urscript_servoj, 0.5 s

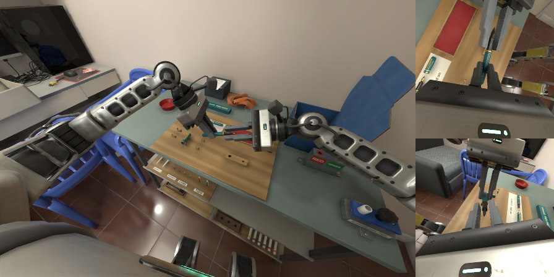R joints 55 38 -66 102 -66 42 -80, 429 33 126, 0 94 -35, 91 14 39, 20. L joints 53 40 -47 107 -92 85 -36, 430 85 115, 0 -57 -82, -100 0 0, 12. Torso joints 359. Base. Head 14 47. Camera 117 20 431, 66 17 -73, 25 -97 0
servoj([0.9556, 0.6657, -1.1459, 1.7775, -1.1489, 0.7363, -1.3903]) # right
rq_move(209) # right
servoj([0.9292, 0.6980, -0.8162, 1.8614, -1.6027, 1.4788, -0.6198]) # left
rq_move(226) # left
set_torso([0.359])
set_base([0.000, 0.000, 0.0000])
set_head([0.2512, 0.8218])

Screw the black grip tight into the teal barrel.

servoj([0.9594, 0.6693, -1.1539, 1.7820, -1.1483, 0.7263, -1.3484]) # right
rq_move(255) # right
rq_move(255) # left
set_base([0.000, 0.000, -0.0001])
set_head([0.2532, 0.8196])
